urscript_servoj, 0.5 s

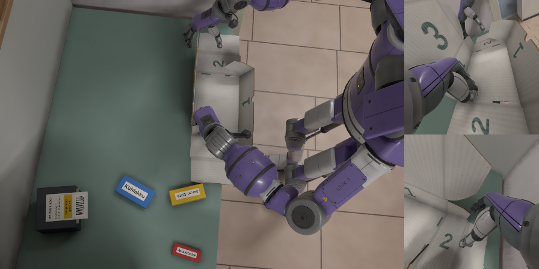R joints 27 34 -22 100 34 -71 30, 464 -209 58, -14 20 -97, 99 -3 -14, 83, tips 15 -2 125, 21 96 125, 4 96 126, -12 97 122. L joints 43 36 -56 91 68 -45 -27, 428 58 18, -2 -13 -99, -49 87 -10, 0, tips 15 -33 123, 21 -46 124, 4 -47 125, -13 -48 122. Torso joints 520. Base. Camera 482 585 1354, -3 -35 -94, -100 -8 6
servoj([0.4774, 0.6013, -0.3754, 1.7519, 0.5945, -1.2336, 0.5296]) # right
rq_move(33) # right
set_thumb([0.015, -0.002, 0.125]) # right
set_index([0.021, 0.096, 0.125]) # right
set_middle([0.004, 0.096, 0.126]) # right
set_ring([-0.012, 0.097, 0.122]) # right
servoj([0.7480, 0.6298, -0.9694, 1.5802, 1.1899, -0.7813, -0.4796]) # left
rq_move(255) # left
set_thumb([0.015, -0.033, 0.123]) # left
set_index([0.021, -0.046, 0.124]) # left
set_middle([0.004, -0.047, 0.125]) # left
set_ring([-0.013, -0.048, 0.122]) # left
set_torso([0.520])
set_base([0.000, 0.000, 0.0000])

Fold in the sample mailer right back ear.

servoj([0.2805, 0.6136, -0.3706, 2.0011, 0.4718, -1.1983, 0.6116]) # right
rq_move(34) # right
servoj([0.7397, 0.6182, -0.9745, 1.5362, 1.2129, -0.7733, -0.5099]) # left
set_thumb([0.015, -0.038, 0.122]) # left
set_index([0.020, -0.043, 0.123]) # left
set_middle([0.005, -0.044, 0.124]) # left
set_ring([-0.012, -0.046, 0.121]) # left
set_torso([0.519])
set_base([0.000, 0.000, 0.0001])
